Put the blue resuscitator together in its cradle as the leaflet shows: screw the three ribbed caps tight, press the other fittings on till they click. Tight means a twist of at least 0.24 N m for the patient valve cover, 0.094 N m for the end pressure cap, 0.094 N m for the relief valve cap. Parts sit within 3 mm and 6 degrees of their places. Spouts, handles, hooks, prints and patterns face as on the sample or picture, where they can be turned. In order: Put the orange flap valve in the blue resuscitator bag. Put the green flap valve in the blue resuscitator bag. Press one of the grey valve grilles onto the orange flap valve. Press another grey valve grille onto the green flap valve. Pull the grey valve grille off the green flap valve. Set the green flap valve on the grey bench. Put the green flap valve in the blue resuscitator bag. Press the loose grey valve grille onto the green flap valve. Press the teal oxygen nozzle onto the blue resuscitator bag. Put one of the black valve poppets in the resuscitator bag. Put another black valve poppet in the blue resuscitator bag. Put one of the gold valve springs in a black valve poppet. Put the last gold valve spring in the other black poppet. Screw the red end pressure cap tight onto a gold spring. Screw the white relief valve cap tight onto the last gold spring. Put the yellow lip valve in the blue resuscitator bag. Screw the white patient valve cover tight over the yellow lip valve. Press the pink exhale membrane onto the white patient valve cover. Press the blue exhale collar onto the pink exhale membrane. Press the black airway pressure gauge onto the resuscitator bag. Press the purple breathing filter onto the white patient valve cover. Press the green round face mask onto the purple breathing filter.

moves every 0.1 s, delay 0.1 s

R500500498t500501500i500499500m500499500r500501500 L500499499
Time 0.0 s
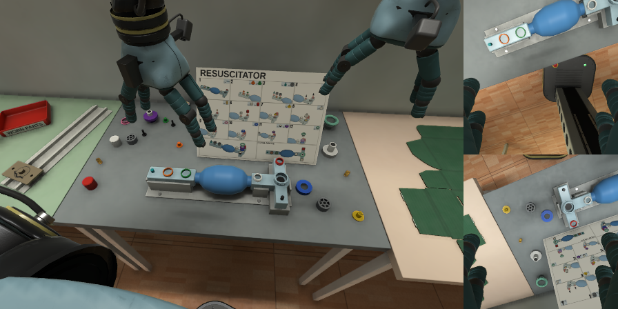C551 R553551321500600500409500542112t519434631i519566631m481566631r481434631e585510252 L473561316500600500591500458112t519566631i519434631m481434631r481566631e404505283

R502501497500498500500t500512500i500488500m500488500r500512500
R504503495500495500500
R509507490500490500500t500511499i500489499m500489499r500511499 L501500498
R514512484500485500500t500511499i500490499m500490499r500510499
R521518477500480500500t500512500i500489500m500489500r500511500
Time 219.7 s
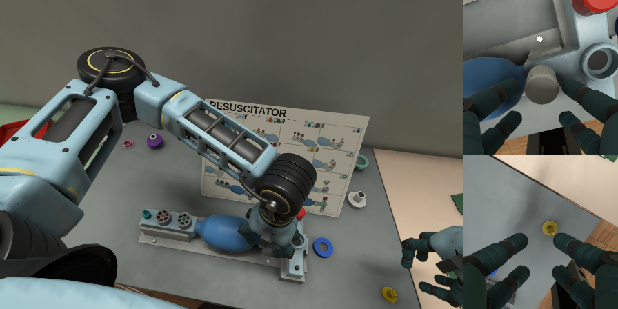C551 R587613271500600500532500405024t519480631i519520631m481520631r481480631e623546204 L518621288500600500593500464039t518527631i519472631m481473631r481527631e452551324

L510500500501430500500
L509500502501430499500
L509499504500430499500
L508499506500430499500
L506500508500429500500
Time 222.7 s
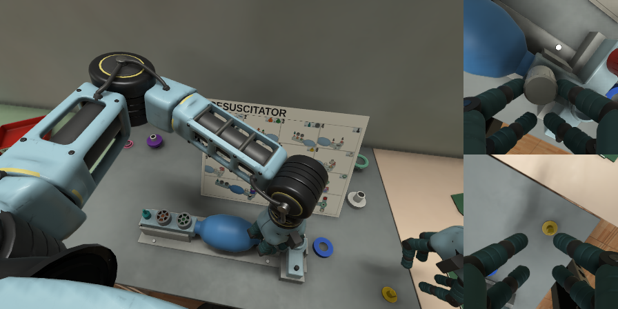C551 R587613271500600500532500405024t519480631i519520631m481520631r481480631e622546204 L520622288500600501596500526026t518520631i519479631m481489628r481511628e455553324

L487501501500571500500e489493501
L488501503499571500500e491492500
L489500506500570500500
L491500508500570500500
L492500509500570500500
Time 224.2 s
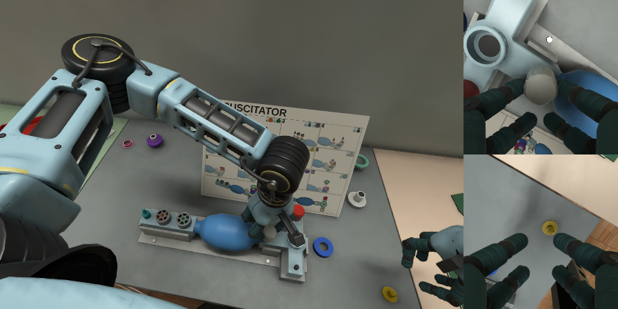C551 R587612271500600500532500405024t519480631i519520631m481520631r481480631e623546204 L518622297500600499405500470026t518521631i519479631m481489628r481511628e449546324

L507500500500548499500
hold
hold
hold
hold
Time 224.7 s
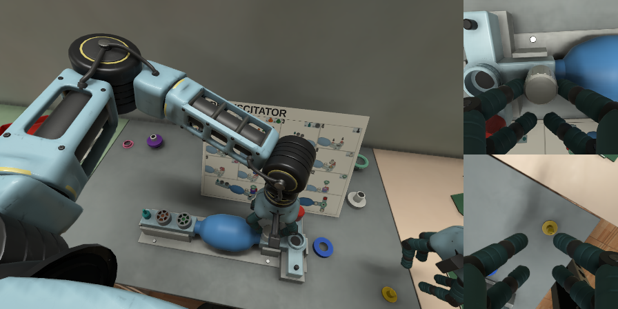C551 R588613271500600500532500405024t519480631i519520631m481520631r481480631e623546204 L520622297500600499402500522026t518521631i519479631m481489628r481511628e452546324

Lt500495499i500508498
L499499500501495500500t500498500i500503500
L496499500501476500500t500501500i500499500m500499500r500501500
L492499500500455500500t500503500i500497500m500497500r500503500
L489500499500438500500t500505499i500495499m500494500r500506500
L488500496500432500500t500507500i500494500m500488502r500513502
L489500493500430500500t500504500i500496500m500488502r500512502
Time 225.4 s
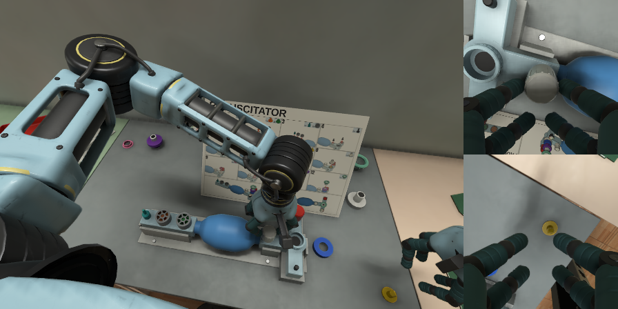C551 R587613271500600500532500405024t519480631i519520631m481520631r481480631e622546204 L518622297500600500402500481032t519524631i519476631m481486628r481513628e450547324

L490499492500430500500t500501500m500491502r500510502e495499500
L492500491500430500500m500494501r500506501
L494500490500430500500
L496500488500429500500
L498499488500429500500
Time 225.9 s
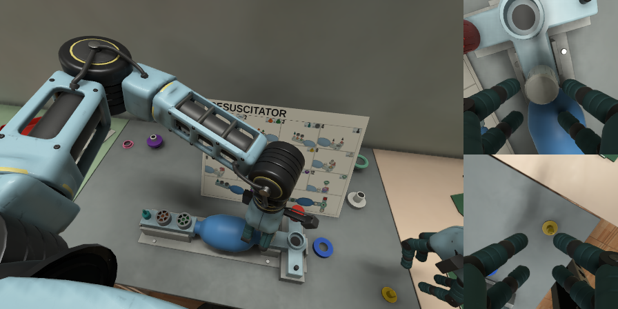C551 R587613271500600500532500405024t519480631i519520631m481520631r481480631e623546204 L515622294500600500466500406039t519528631i519473631m481474631r481526631e448547324

L501499488500430500500
L503500489500430500500
L505500490500430500500e511505499
L506501491500429500500e512502499
L508500493500430500500e512504499
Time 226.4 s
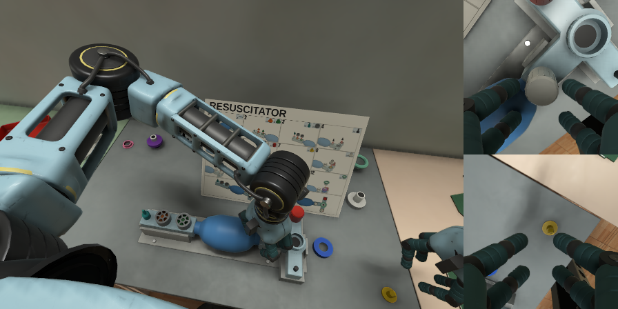C551 R587613271500600500532500405024t519480631i519520631m481520631r481480631e622546204 L516622289500600500563500423039t519528631i519473631m481473631r481527631e450550324

L510499495501430500500e511505500
L510499498501430500500e510507499
L511499500501430500500e510506499
L510500502500430499500e507505499
L509500504500430499500
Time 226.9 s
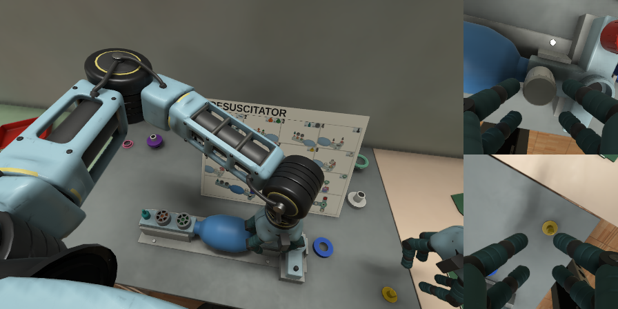C551 R587613271500600500532500405024t519480631i519520631m481520631r481480631e622546204 L520622288499600500599501515039t519528631i519473631m481473631r481527631e455552324

L508500506500429499500
L506499508500429500500
L504500510500430500500
L502500511500430500500
L499500511500430500500
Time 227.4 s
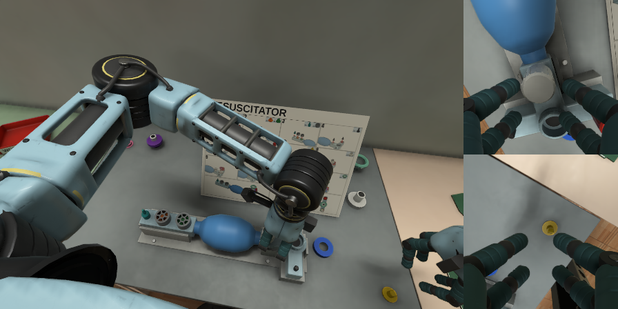C551 R587612271500600500532500405024t519480631i519520631m481520631r481480631e622546204 L524621290499600500537500593039t519528631i519473631m481473631r481527631e456554324

L497499511500430500500
L495499510500430500500e491501501
L493500508500434500500t500494500i500506499m500505500r500495500
L494500505501452500500t500488500i500512499m500511500r500489500
L496500502500474500500t500491500i500509500m500508500r500492500
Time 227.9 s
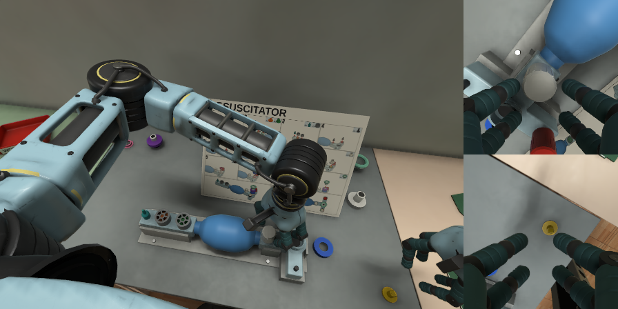C551 R587613271500600500532500405024t519480631i519520631m481520631r481480631e622546204 L523622295500600499440500580037t519526631i519473631m481474631r481526631e453555324

L498500500t500499499i500505499m500504499r500496499
L499501499500499500500t500498498i500508497m500504498r500496498
hold
L499501499500504500500t500493499i500510498m500506499r500494499
L501500497500524500500i500509498
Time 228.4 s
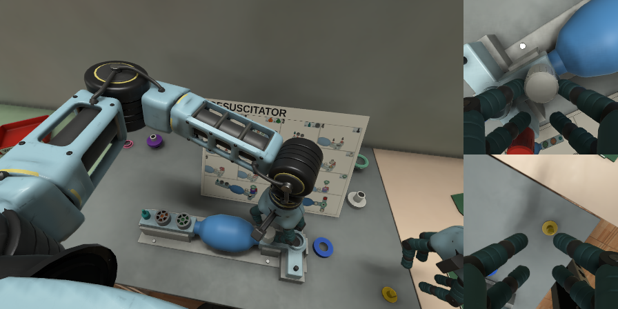C551 R587613271500600500532500405024t519480631i519520631m481520631r481480631e622546204 L522622296500600500424500565026t518522630i519479631m481483629r481517629e452556324

L503500494500547500500
L504500491500564500500
L503501489500571500500
L500501488500573500500
L498500488500573499500e507493499
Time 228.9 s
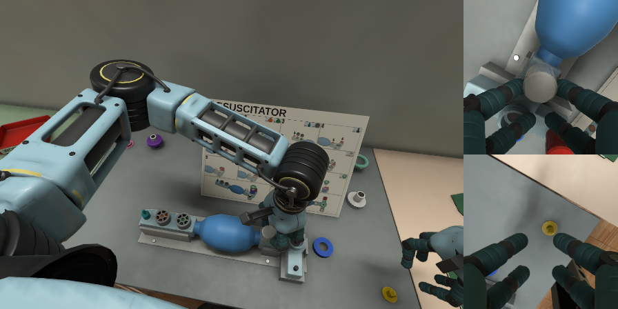C551 R587613271500600500532500405024t519480631i519520631m481520631r481480631e622546204 L524622293499600500477500597026t518520631i519478631m481488629r481512629e455555324

L495500489500573499500
L493500490500573499500
L490501491500573500500
L489500493500573500500
L488500496500573500500
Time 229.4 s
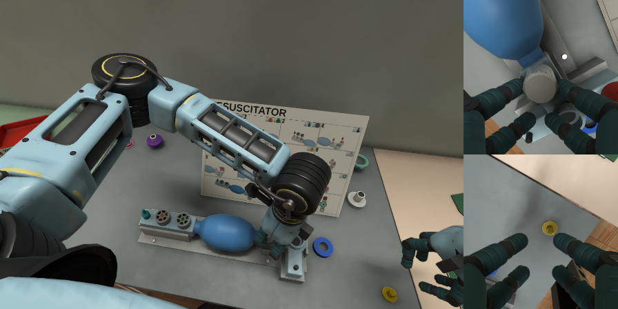C551 R587613271500600500532500405024t519480631i519520631m481520631r481480631e622546204 L522622289500600500575500566026t518520631i519478631m481488629r481512629e456553324

L487500498500573500500
L487501501500573500500e490493501
L488501503500569500500e490492501
L492500504500549500500
L496500503500526500500
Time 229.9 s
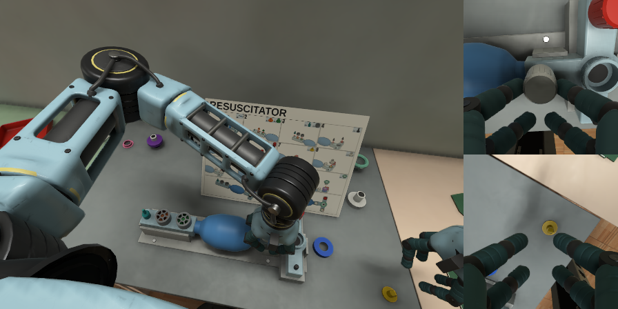C551 R588613271500600500532500405024t519480631i519520631m481520631r481480631e623546204 L518622288500600501594500467026t518520631i519478631m481488629r481512629e453550324

hold
hold
hold
L498500502500510500500t500494498i500513496m500502499r500498499
L497500503500521500500t500491497i500517494m500506497r500494497
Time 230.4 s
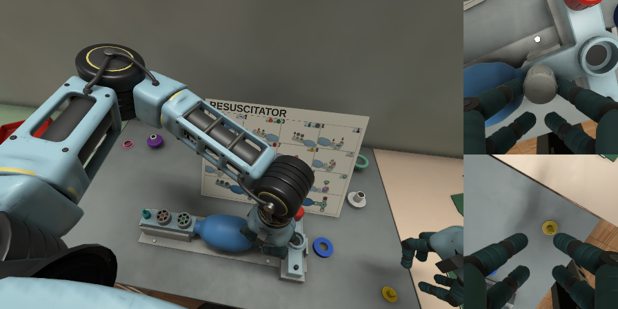C551 R588613271500600500532500405024t519480631i519520631m481520631r481480631e623546204 L517622288500600501584501446026t519520631i519478631m481488629r481512629e452550324

L496500504500530500500
L496500504500530500500
L498500503500522500500
L499500502
hold
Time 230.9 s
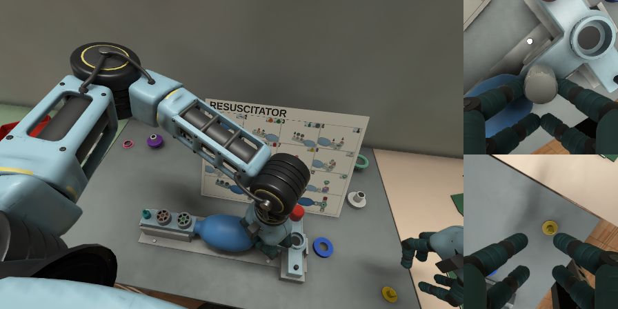C551 R588613271500600500532500405024t519480631i519520631m481520631r481480631e623546204 L516622289500600500561501420024t519520631i519480631m481492626r481507626e450549324

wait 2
Lt499495499i500508498m500501500r500499500
Lt499500500i500501500m500499500r500500501
Lt500502500i500498500m500498500r500502500
L500499500t500504500i500496500m500496500r500504500
Lt500507500i500493500m500488502r500513502
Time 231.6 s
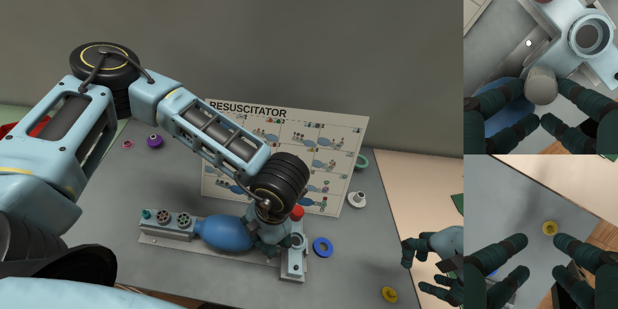C551 R587613271500600500532500405024t519480631i519520631m481520631r481480631e623546204 L516622290500600500558501418028t519522631i519478631m481491627r481508627e450549324

Li500493500m500486503r500515503
Lt499502500i500497500m500487503r500513503
Lm500491503r500509502
Li500501500
Lm500497501r500504501
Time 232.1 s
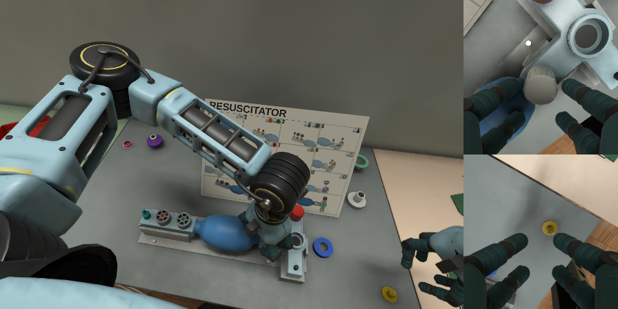C551 R587613271500600500532500405024t519480631i519520631m481520631r481480631e623546204 L516622289500600501558501418039t519527631i519472631m481475630r481524630e450549324

hold
L498500500m500498500
L497500500
Lm500497500
Lm500497501
hold
Lm500497501
Lm500496501
R499501499500497500500 L499497500
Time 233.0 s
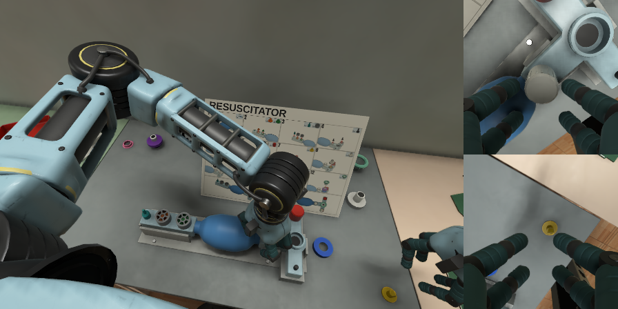C551 R587613271500600500532500405024t519480631i519520631m481520631r481480631e622546204 L515622290500600501558501418039t518527631i519473631m481474631r481527631e450549324

R499504497500491500500 L499491500
R498510493500481500500 L498482500m500496501
R497517488500469500500 L496472501m500500499
R497525484500459500500 L489469508m500502500
R496532481500453500500 L479471518
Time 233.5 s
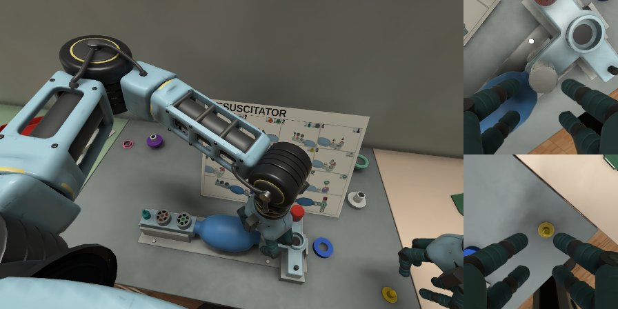C551 R587617268500600500555500416024t519480631i519520631m481520631r481480631e623547202 L515616290500600501558500418039t518527631i519473631m481471631r481527631e449547324

R496533480501452500500 L467478529m500501500
R496531483501453500500 L459484538
R497524487501459500500 L454490542
R498517491500468499500 L452495544
R499510495500480499500 L453502542e445504479
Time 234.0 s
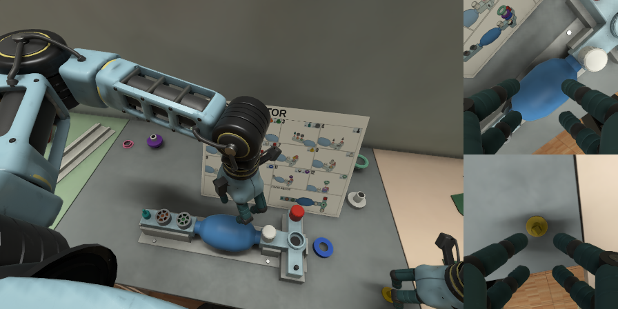C551 R586630261500600500595501468024t519480631i519520631m481520631r481480631e622552198 L500608304501600500558500418039t518527631i519473631m481473631r481527631e429544321

R499505498500490499500e501499503 L457508539
Re501498503 L466513530
L477515520
L488513510
hold
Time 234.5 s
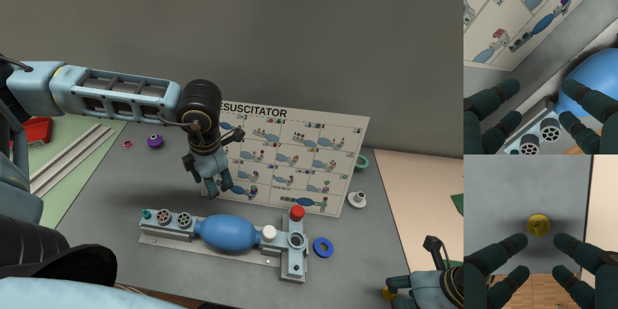C551 R586632261500600500598500481024t519480631i519520631m481520631r481480631e623552198 L486612317500600500558500418038t518527631i519473631m481473631r481527631e410546313

L499503500
L500501499500500500500
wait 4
L500499499
R499499500
hold
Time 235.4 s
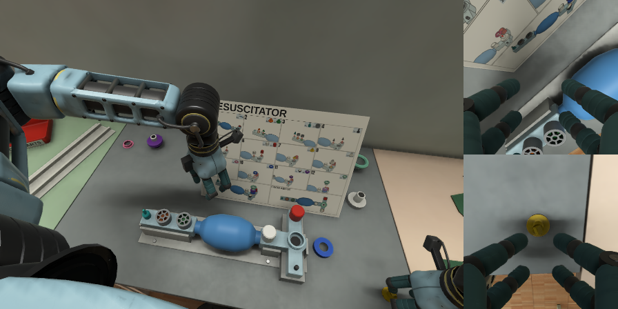C551 R586632261500600500598500480024t519480631i519520631m481520631r481480631e623552198 L485613318500600500558500418038t518527631i519473631m481473631r481527631e410547313

hold
hold
R500502499500493500500
R500505498500487500500
R500513498500483500500
R501520498500484500500
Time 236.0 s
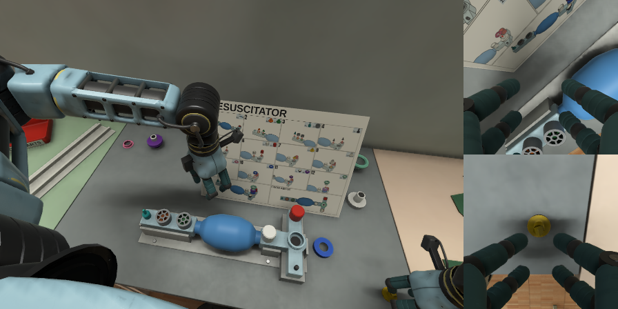C551 R586632261500600500599500487024t519480631i519520631m481520631r481480631e623552199 L485613318500600500558500418038t518527631i519473631m481473631r481527631e410547313

R500521498500489500500
R500517499t500506500i500495500m500495500r500505500
R499510499
R499505499501499500500t500506500i500495500m500495500
Rt500506500i500495500m500495500r500505500
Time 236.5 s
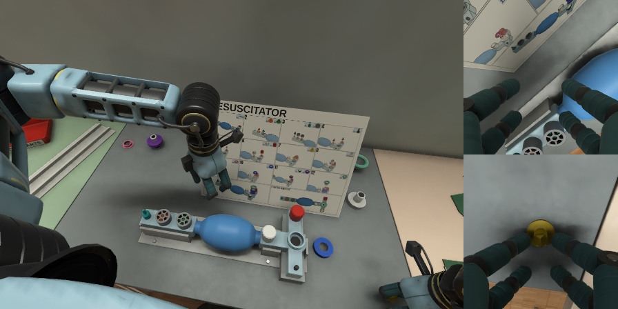C551 R586640261500600500600500501016t519485632i519517631m481517631r481484631e623553201 L485613318500600500558500418038t518527631i519473631m481473631r481527631e410547313

R500500499500500500500t500506500i500495500m500495500r500505500
Rt500501499i500499500m500495500r500505500
R500499500500500500500t500500499i500500499m500495500r500505500
Rm500495500r500505500
Rm500495500r500505500
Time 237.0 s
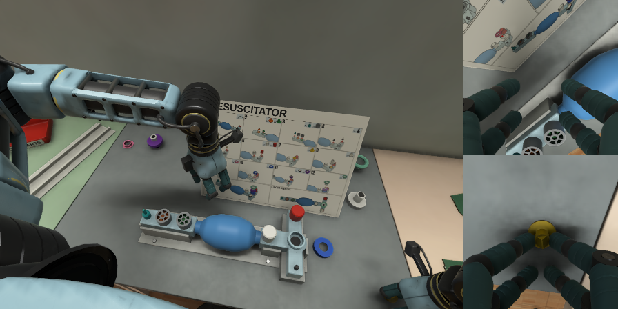C551 R587640261500600500600500502012t519488631i519515632m481510631r481490631e623553201 L485613318500600500558500418038t518527631i519473631m481473631r481527631e410547313

Rt500502499i500497499m500499499r500501499
Rt500506498i500491497m500494497r500506497
Rt500509496i500485494m500488493r500512493
R499499499t500511495i500483493m500485492r500514492
R499493499r500513493
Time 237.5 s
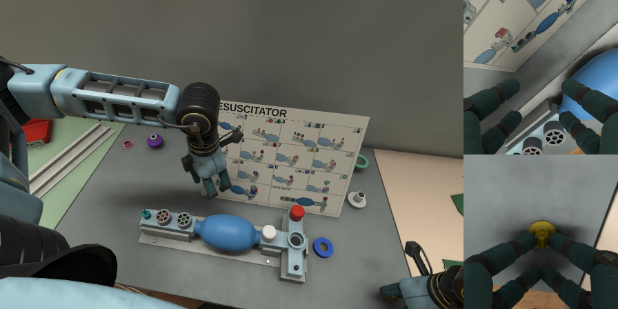C551 R587640261500600500600500502009t519489631i519514631m481506630r481494630e623553201 L485613318500600500558500418038t518527631i519473631m481473631r481527631e410547313

R498486500
R490477503500501500500t500509496
R479471508500503500500
R464468514500506500500
R454468519500508500500
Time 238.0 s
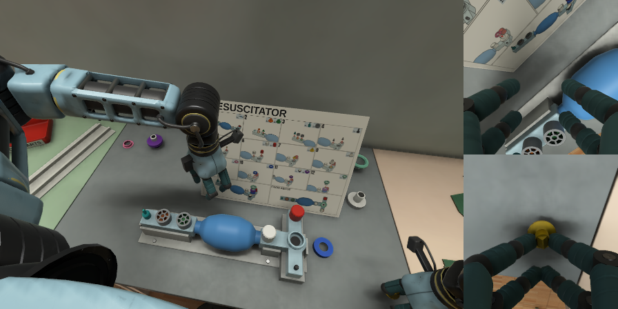C551 R584634262500600500600500501008t519490630i519514631m481506630r481494630e623552201 L485613318500600500558500418038t518527631i519473631m481473631r481527631e410547313

R447471522500509500500
R444473523500509501500
R443476523500509501500
R442478523500510501500e477488567
R442480523500510501500e471488565
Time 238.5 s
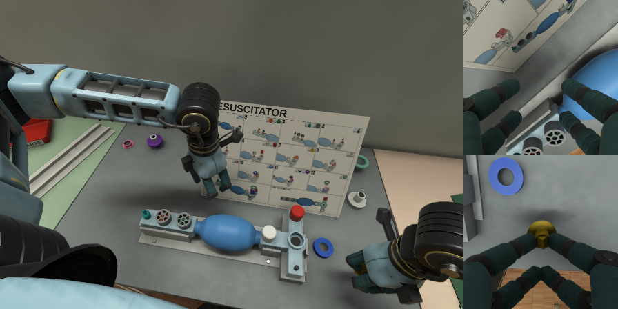C551 R563621271501600500599499488008t519490630i519514631m481506630r481494630e621548225 L485613318500600500558500418038t518527631i519473631m481473631r481527631e410547313

R441482523500510501500
R444487522500509501500
R450493520500509501500
R464501514501507501500
R478506509501506501500
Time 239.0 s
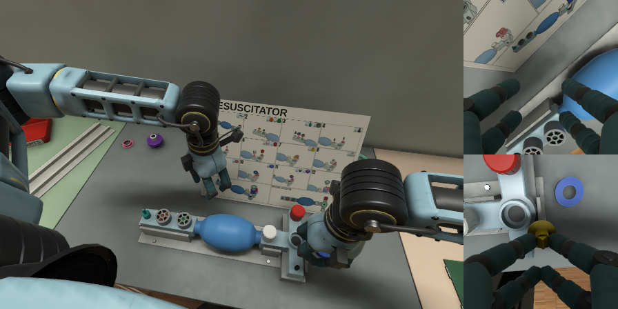C551 R539614280501600500597499475008t519490630i519514631m481506630r481494630e607543250 L485612318500600500558500418038t518527631i519473631m481473631r481527631e410547313

R490507503
hold
hold
hold
hold
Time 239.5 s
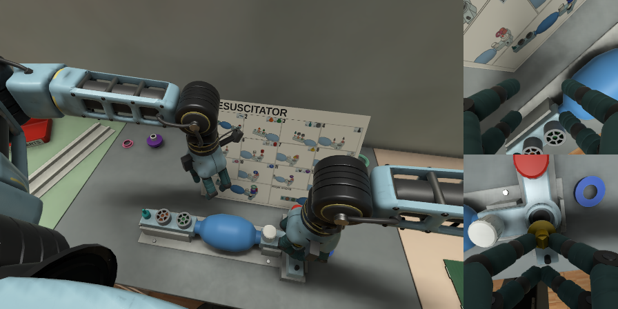C551 R533616283500600500595500469008t519490630i519514631m481506630r481494630e602545255 L485612318500600500558500418038t518527631i519473631m481473631r481527631e410547313

hold
hold
R501499499
hold
hold
R501500499
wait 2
R501503502
R502506505
R502510505
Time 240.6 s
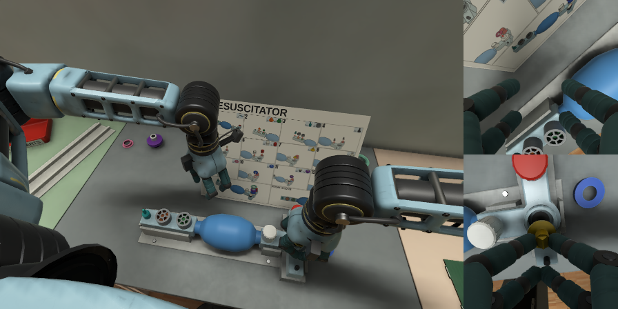C551 R534617283500600500595500470008t519490630i519514631m481506630r481494630e603545255 L485612318500600500558500418038t518527631i519473631m481473631r481527631e410547313

R501512503
R500512501
R500510500
R500508499
R501507499
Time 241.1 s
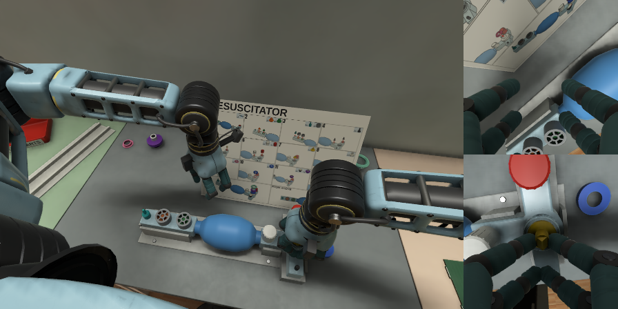C551 R534621285500600500595500469008t519489630i519513631m481506630r481494630e602547256 L485612318500600500558500418038t518527631i519473631m481473631r481527631e410547313

hold
hold
hold
R500499498t500507497i500488495m500490495r500510495
R500497498500499500500t500502499i500496498m500496498r500503498
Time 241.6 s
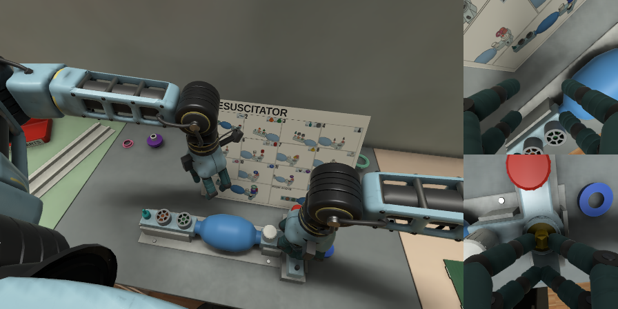C551 R534623285500600500595500470008t519489630i519513630m481506630r481494630e602548256 L485612318500600500558500418038t518527631i519473631m481473631r481527631e410547313

Rt500499500i500501500m500501500r500499500
R500497499t500497500i500503500m500503500r500497500
Rt500495500i500505500m500505500r500495500
Rt500493500i500507500m500510500r500491500
Rt500496500i500503500m500509501r500491501
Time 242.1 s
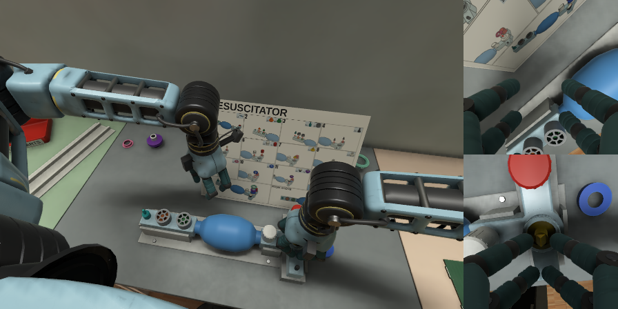C551 R534622285500600500596500470017t519484631i519517631m481510630r481490630e602548256 L485612318500600500558500418038t518527631i519473631m481473631r481527631e410547313

R500499499i500500501m500507501
R501494499
R501487499i500499500
R504480500
R509476502500499500500
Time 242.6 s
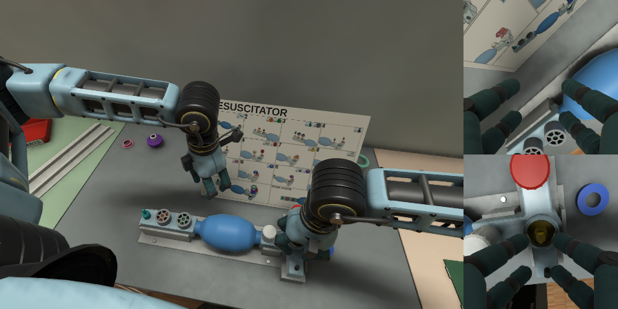C551 R534619285500600500596500470021t519481631i519519631m481518631r481483631e602547256 L485612318500600500558500418038t518527631i519473631m481473631r481527631e410547313

R523478507500496500500
R537482513500492500500t500495500i500505500m500506500r500494500
R549488518500490500500
R555491522500488500500e520496473
R557494524500487500500m500502500
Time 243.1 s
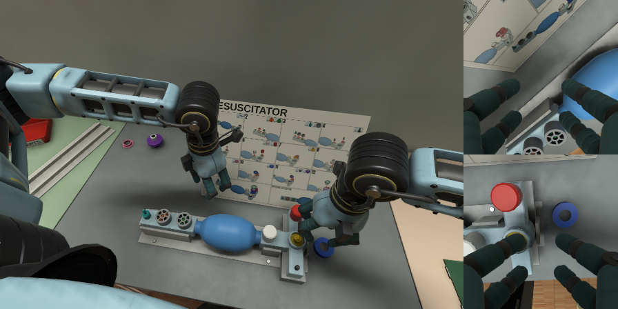C551 R547612290500600500598500479029t519477631i519522631m481522631r481478631e608544248 L485612318500600500558500418038t518527631i519473631m481473631r481527631e410547313

R557496526500487499500
R557499527500487499500
R556501528500487499500
R554504531501487499500
R552508533501487499500
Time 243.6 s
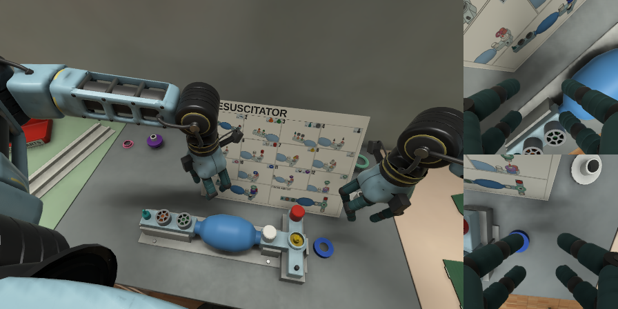C551 R571611302499600499600501498031t519477631i519523631m481523631r481477631e614544240 L485613318500600500558500418038t518527631i519473631m481473631r481527631e410547313

R546514534501487499500
R539521533501487499500
R527529528501487499500
R516535521501487499500
R507532512501490499500
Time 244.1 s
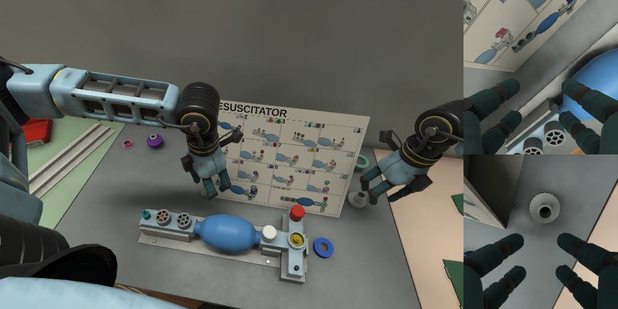C551 R588619315499600500599501517031t519477631i519523631m481523631r481477631e612549243 L485613318500600500558500418038t518527631i519473631m481473631r481527631e410547313

R502525506501493499500
R500514501
R498506499501498500500
hold
R499500499
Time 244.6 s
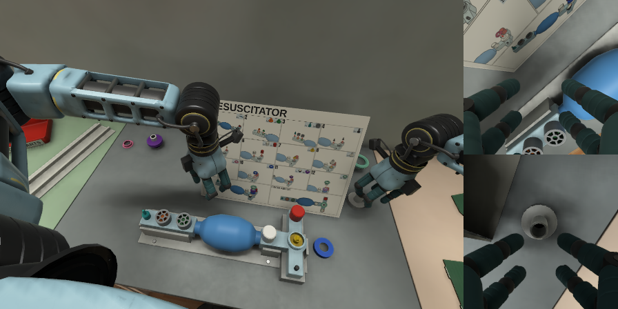C551 R589627318500600500597500525031t519477631i519523631m481523631r481477631e610553246 L485613318500600500558500418038t518527631i519473631m481473631r481527631e410547313

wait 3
R499499499
hold
hold
R499503500
R499508500e497500504
R499515499
R499519499
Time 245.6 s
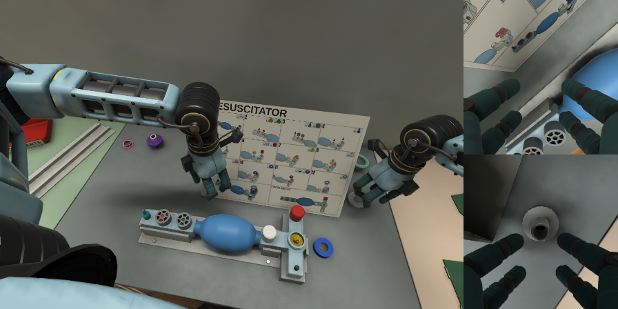C551 R589628318500600500597500525031t519477631i519523631m481523631r481477631e610554247 L485613318500600500558500418038t518527631i519473631m481473631r481527631e410547313

R500518499
R500514499t500504500i500495500m500495500r500504500
R500508499
Rt500504500i500495500m500495500r500504500
Rt500504500i500495500m500495500r500504500
